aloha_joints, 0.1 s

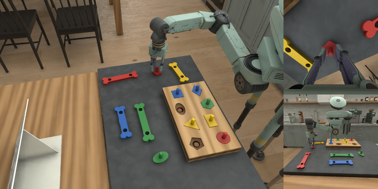R joints 67 106 -76 106 -71 99 -40, 675 -88 40, 0 0 -100, 99 -12 0, 27. Torso joints 455. Base. Camera 555 789 822, 15 -64 -75, -98 -22 -1
[1.168, 1.845, -1.322, 1.852, -1.234, 1.727, -0.705, 0.23, 0.455, 0.000, 0.000, 0.000]

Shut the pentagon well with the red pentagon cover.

[1.168, 1.845, -1.322, 1.852, -1.233, 1.728, -0.705, 0.06, 0.455, 0.000, 0.000, 0.000]
